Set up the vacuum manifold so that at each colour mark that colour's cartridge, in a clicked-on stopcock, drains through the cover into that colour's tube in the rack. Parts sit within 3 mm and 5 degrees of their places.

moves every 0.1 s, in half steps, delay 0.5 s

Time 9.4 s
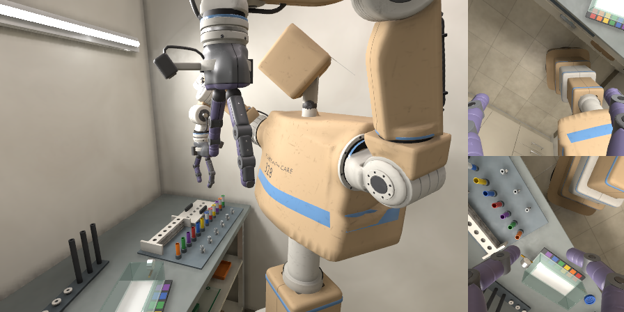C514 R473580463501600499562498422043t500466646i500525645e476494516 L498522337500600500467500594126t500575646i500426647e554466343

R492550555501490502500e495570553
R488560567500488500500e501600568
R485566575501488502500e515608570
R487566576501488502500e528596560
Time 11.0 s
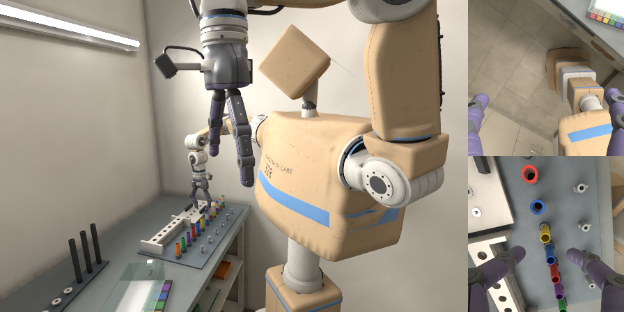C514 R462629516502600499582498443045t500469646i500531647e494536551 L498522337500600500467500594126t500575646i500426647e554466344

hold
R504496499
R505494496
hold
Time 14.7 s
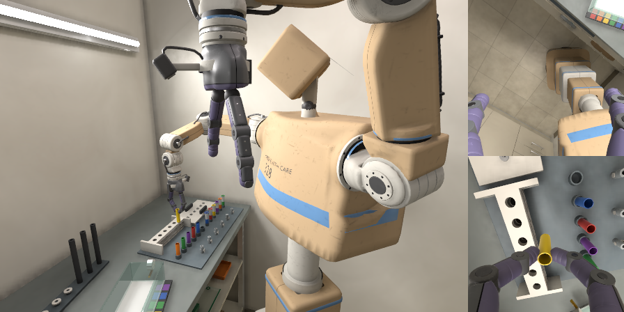C514 R433625501502600499582498442009t500485645i500512646e469533529 L498523337500600500467500594126t500575646i500426647e553466343

hold
hold
R504500500501500504500
R506504500
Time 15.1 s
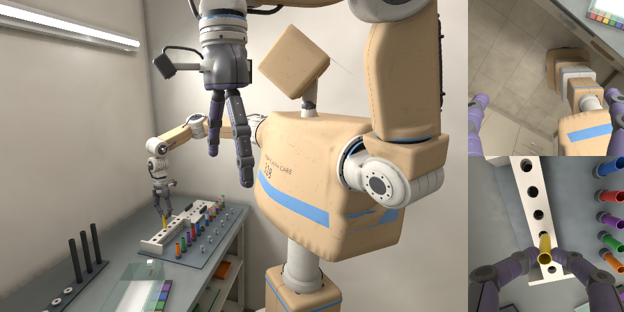C514 R424629496502600499582498443009t500485645i500512646e464535521 L498523337500600500467500594126t500575646i500426647e554466343

R506512500501500504500
R504520499501500502500
R504530499
R504538499
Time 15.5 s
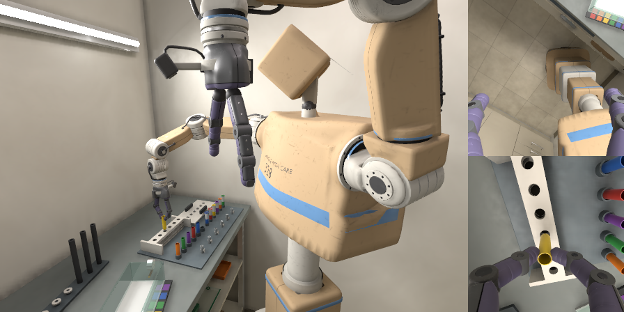C514 R423630496501600499582499443009t500485645i500512646e464535521 L498522337500600500467500594126t500575646i500426647e554466343

R504534499
R504524499
R504514499
R504508499
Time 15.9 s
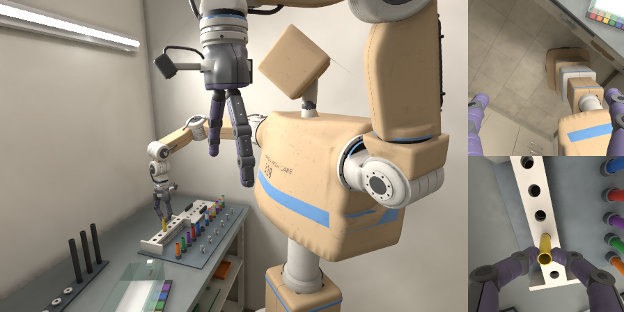C514 R424634496500600500582500443009t500485645i500512646e464538521 L498523337500600500467500594126t500575646i500426647e553466343

hold
hold
hold
hold
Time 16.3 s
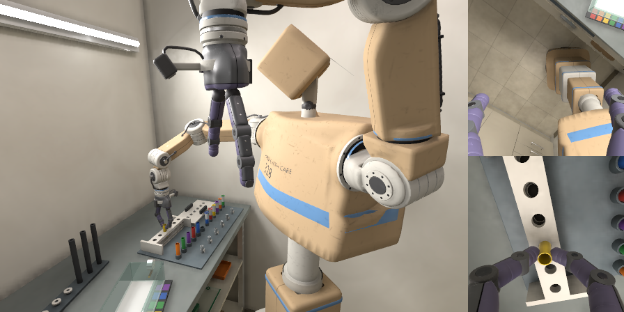C514 R424641496500600500582500443009t500485645i500512646e463541519 L498523337500600500467500594126t500575646i500426647e554466343

hold
R503496501
hold
Rt500515493i500478490
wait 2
R504496499t500508497i500488495
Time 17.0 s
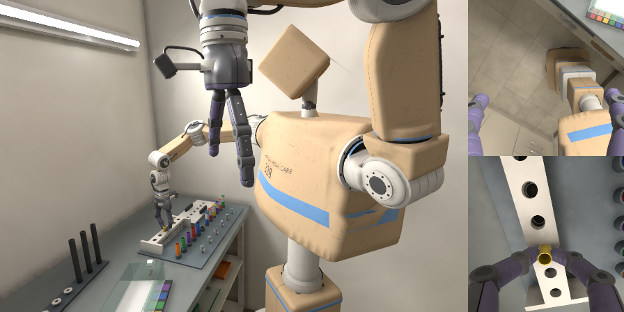C514 R424642496500600500582500443009t500485645i500512646e463542519 L498523337500600500467500594126t500575646i500426647e553466343

Rt500499500i500499500
Rt500498500i500502500
R504492499t500496500i500504500
R504478499t500493500i500509499
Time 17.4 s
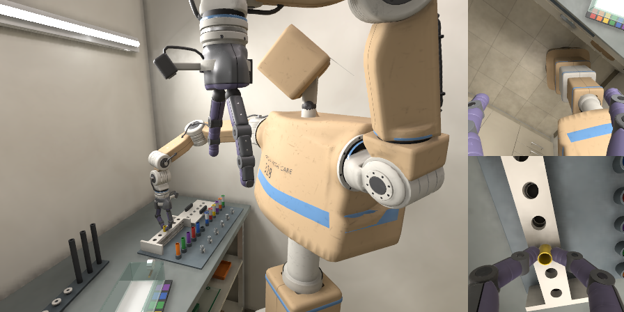C514 R424642497500600500582500443010t500486645i500512646e463542520 L498523337500600500467500594126t500575646i500426647e554466343

R506460498t500493500
R515438500t500497500i500506500e509462518
R533426506
R563438514
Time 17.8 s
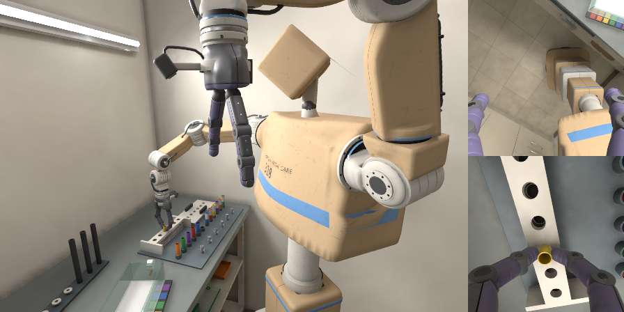C514 R424642497500600500582500443013t500484646i500513647e463542520 L498523337500600500467500594126t500575646i500426647e554466343

R589460518499500498500
R603482522499500496500
R608498522
R596522520
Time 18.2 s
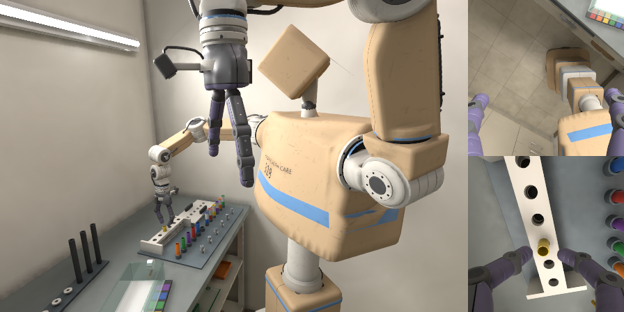C514 R426632497499600500582501443028t500477646i500522646e466535525 L498523337500600500467500594126t500575646i500426647e554466343

R579540516
R549546509
R525540503499500498500
R508522499
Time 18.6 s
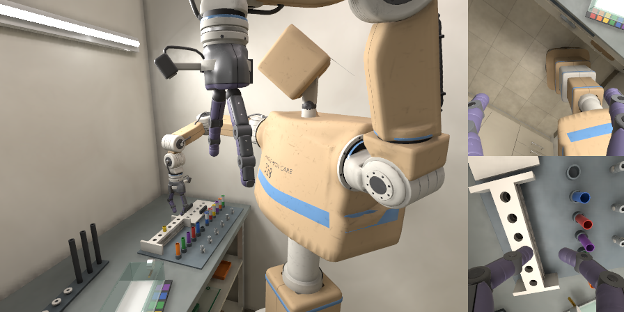C514 R445626502500600500582500443028t500477646i500522646e478534540 L499523337500600500467500594126t500575646i500426647e553466343

hold
hold
hold
R502512499
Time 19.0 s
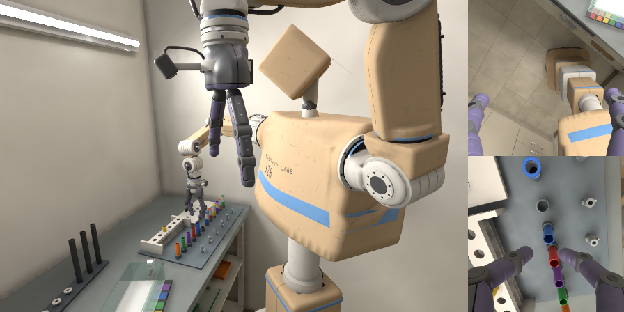C514 R458635505501600500582499443028t500477646i500522646e483538543 L499523337500600500467500594126t500575646i500426647e553466343

R500528500t500504500i500496500
R502530499
R502524499t500504500i500496500
R504512499t500504500i500496500e494502496
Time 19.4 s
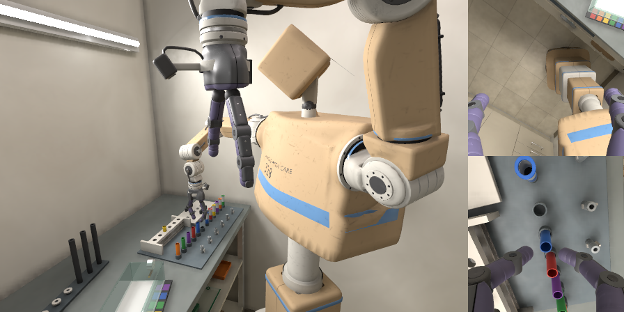C514 R459637505501600499582499443028t500477646i500522646e483538543 L498523337500600500467500594126t500575646i500426647e553466343

Rt500504500i500496500e494494496
Rt500504500i500496500
R502496499t500504500i500496500
Rt500502500i500499500
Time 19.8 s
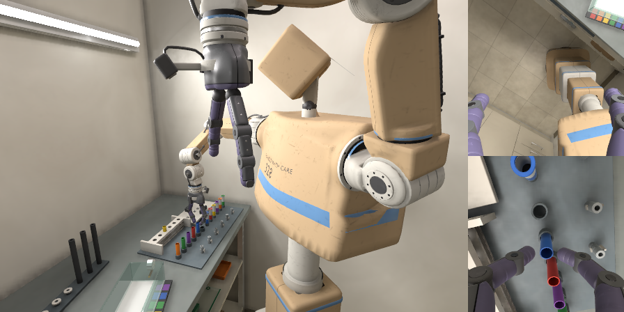C514 R458642505501600499582499443022t500481646i500519646e481541542 L498523337500600500467500594126t500575646i500426647e553466343

R502494499t500505498i500492497
R502484499t500510495i500483492
R502470499t500515493i500476489
R500450500i500478489
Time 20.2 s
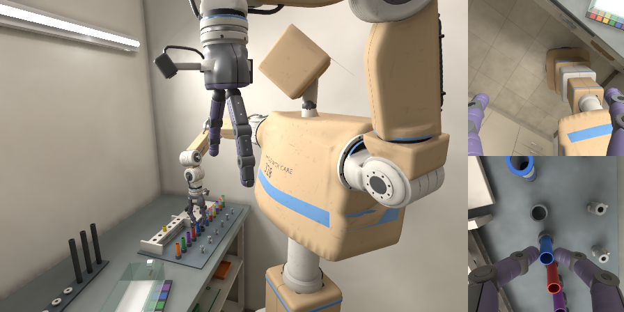C514 R459644505501600499582499443014t500485646i500515647e480540541 L498523337500600500467500594126t500575646i500426647e553466343

R490434502i500478490
R467434509
R442446517
R426468521
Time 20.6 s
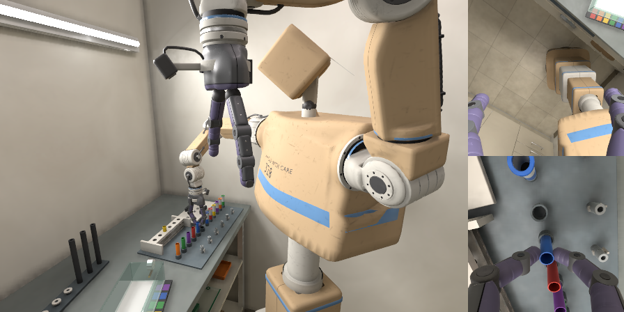C514 R458642505501600499582499443010t500487645i500514646e481539542 L498523337500600500467500594126t500575646i500426647e553466343

R417486524
R423500524
R431504521
R452508515
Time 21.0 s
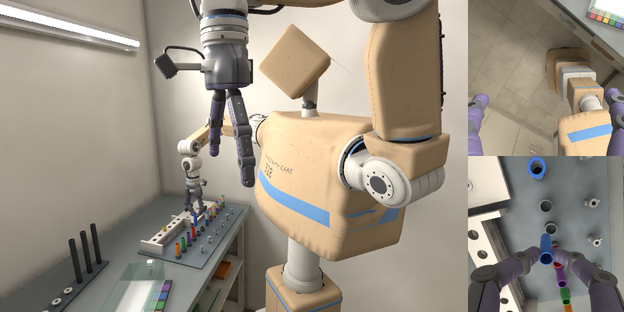C514 R453629507501600499582499443010t500487645i500513646e482535543 L499523337500600500467500594126t500575646i500426647e553466343

R473512508
R488508503
R498500501
hold
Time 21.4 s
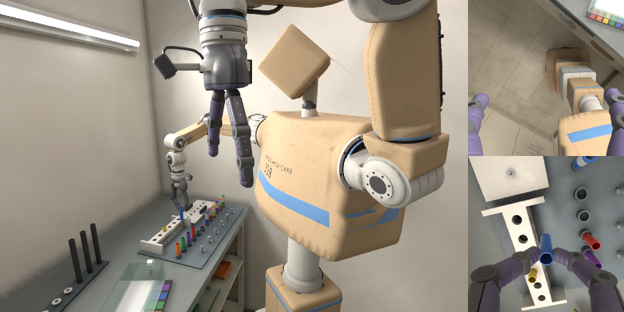C514 R435627512502600499582498442010t500487645i500513646e475534536 L498523337500600500467500594126t500575646i500426647e553466343

hold
R504502499
R506506498
R506514500
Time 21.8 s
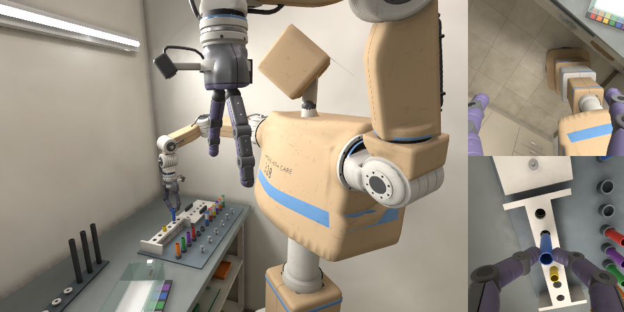C514 R429630513502600499582498442010t500487645i500513646e472535534 L498523337500600500467500594126t500575646i500426647e554466343

R504522500
R504532499
R504536499
R504532499e486512486
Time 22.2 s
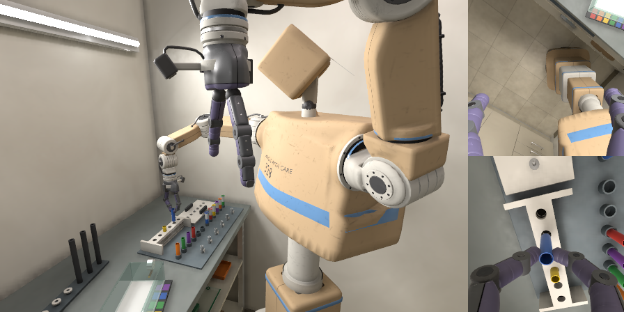C514 R429631513501600499582499443010t500487645i500513646e472536534 L498523337500600500467500594126t500575646i500426647e554466343

R504524499
R501514497
R502508499
hold
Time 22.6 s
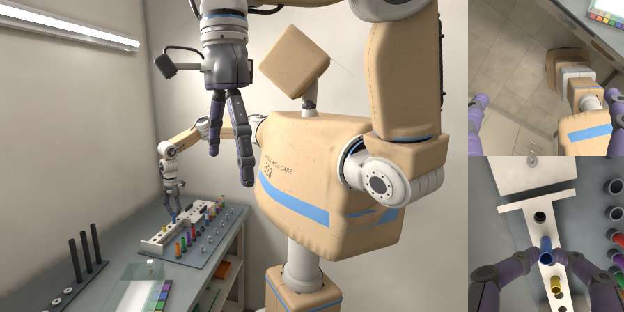C514 R430638513501600499582498443010t500487645i500513646e471539532 L498523337500600500467500594126t500575646i500426647e554466343

hold
hold
Rt500508497i500489496
Rt500499500i500499500
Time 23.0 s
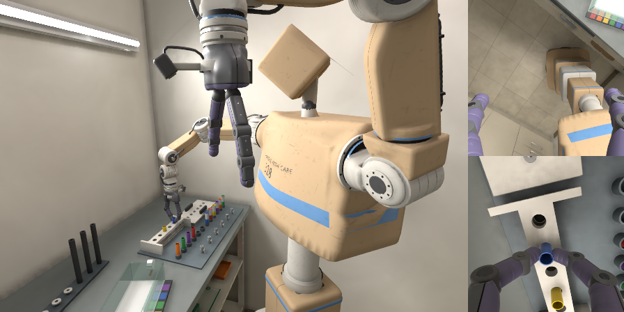C514 R429642513501600499582499443010t500487645i500513646e470540531 L498523337500600500467500594126t500575646i500426647e554466343

Rt500498500i500502500
R504492499t500496500i500504500
R504480499t500494500i500507500
R504466499t500493500
R510446494t500496500
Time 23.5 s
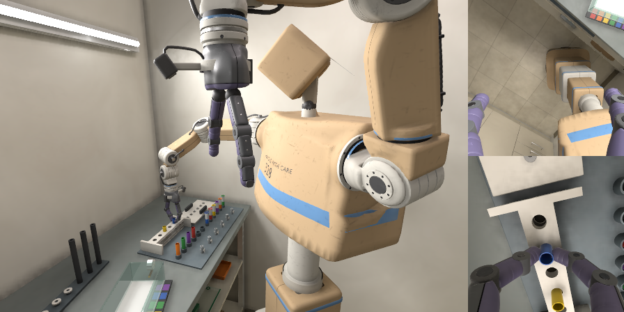C514 R429643513501600499582499443010t500487645i500514646e470540531 L498523337500600500467500594126t500575646i500426647e554466343

R524434484
R545440467
R564460451
R576480442
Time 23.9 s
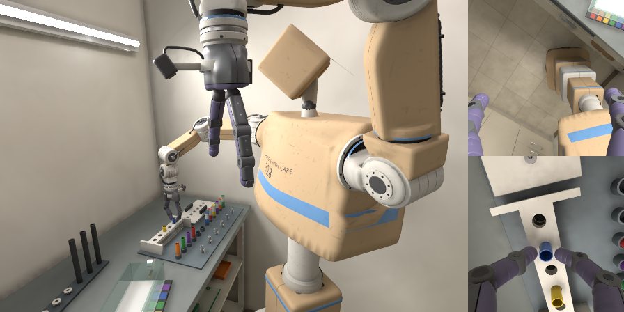C514 R430639513501600499582499442024t500479646i500520646e471539532 L498523337500600500467500594126t500575646i500426647e554466343

R578498441
R572520448
R560534457
R539538474e486512486
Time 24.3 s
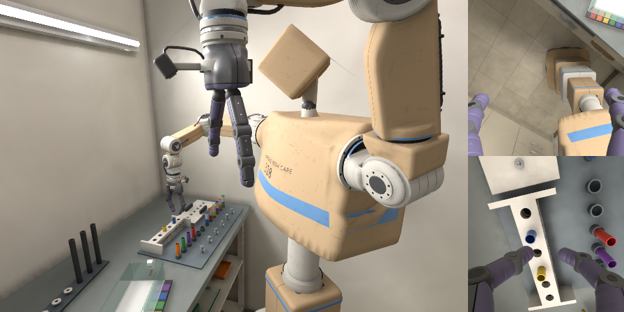C514 R438628507500600500582499443027t500478646i500521646e476534537 L498523337500600500467500594126t500575646i500426647e554466343

R517534489
R507518495t500499500
hold
hold
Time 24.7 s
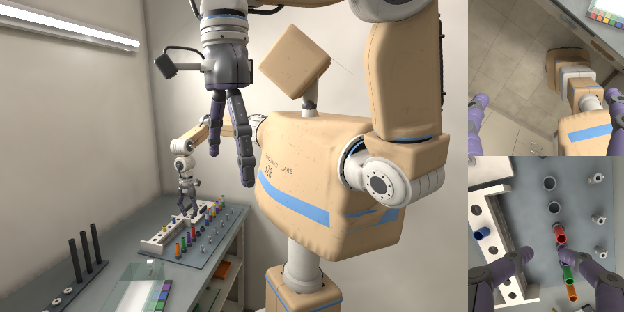C514 R453632496500600500582500443027t500478646i500522646e476537537 L498523337500600500467500594126t500575646i500426647e553466343

hold
R502512499
R500528500t500504500i500496500
R500530500
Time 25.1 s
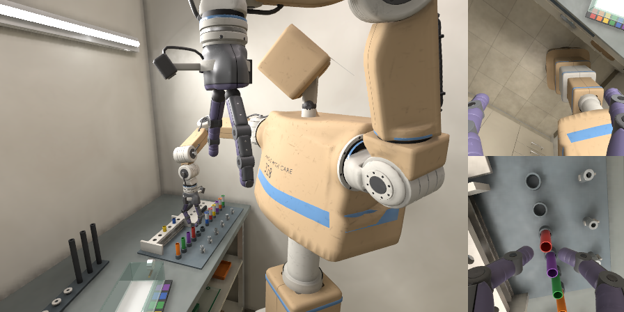C514 R455637495501600500582499443027t500478646i500522646e474538536 L498523337500600500467500594126t500575646i500426647e553466343

R502524499t500504500i500496500
R504512499t500504500i500496500
Rt500504500i500496500
Rt500504500i500496500
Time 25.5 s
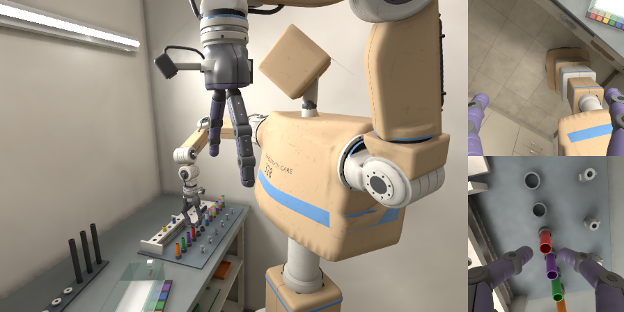C514 R455639495501600499582499442028t500477646i500521646e474539536 L498523337500600500467500594126t500575646i500426647e553466343

Rt500504500i500496500
Rt500499500i500499500
R502494499t500505498i500491496
R502480499t500511495i500482492
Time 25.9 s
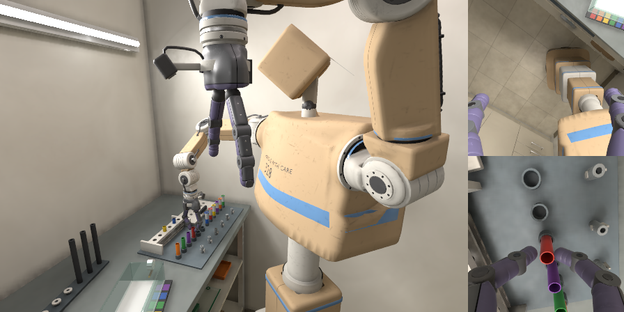C514 R455644495501600499582499443016t500484646i500516646e473541534 L498523337500600500467500594126t500575646i500426647e553466343

R501462497t500516493i500477489
R493438494i500479490
R476424488i500479490
R445434476
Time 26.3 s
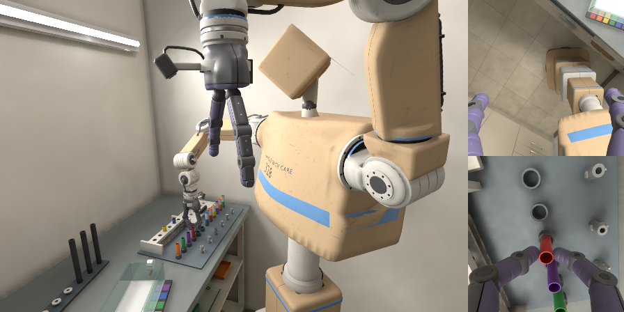C514 R455643495501600499582499443013t500485646i500514646e473541534 L498523337500600500467500594126t500575646i500426647e553466343

R420458465e455474445
R404480458
R400492458
R407500460
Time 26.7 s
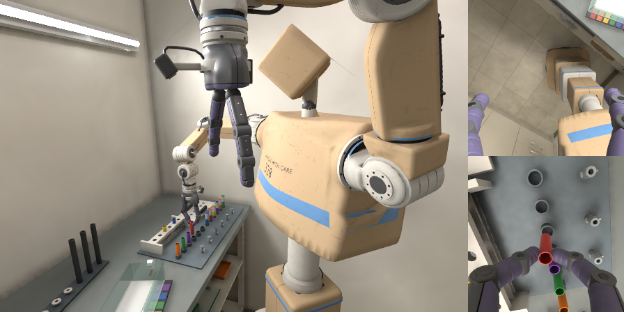C514 R452632494501600499582499443010t500486645i500512646e474536535 L499523337500600500467500594126t500575646i500426647e553466343

R414502463
R438510473
R461514483
R484510493
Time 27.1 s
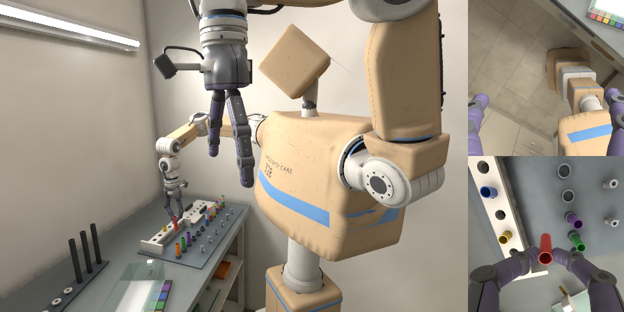C514 R432627486502600499582498442010t500486645i500512646e464533521 L498523337500600500467500594126t500575646i500426647e553466343

hold
hold
R504496499
hold
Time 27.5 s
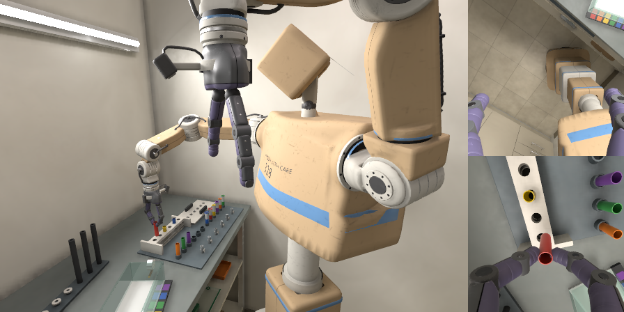C514 R418629480502600499582498442010t500486645i500512646e458535507 L498523337500600500467500594126t500575646i500426647e554466343

R504502499501500502500
R506508498
R506514500501500502500
R504522500
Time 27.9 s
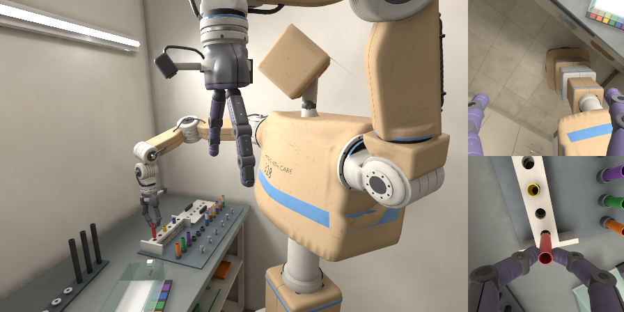C514 R417630479501600499582499442010t500486645i500512646e457536506 L498522337500600500467500594126t500575646i500426647e554466343

R502530499
R504536499
R504532499
R504524499
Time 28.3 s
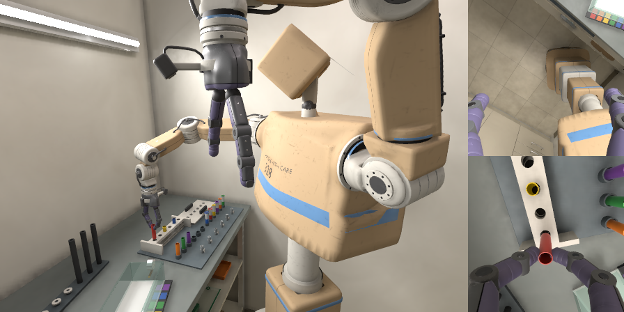C514 R417632479500600500582500443010t500486645i500512646e457537506 L498523337500600500467500594126t500575646i500426647e554466343

R502516499
R504508499
R504502499
hold
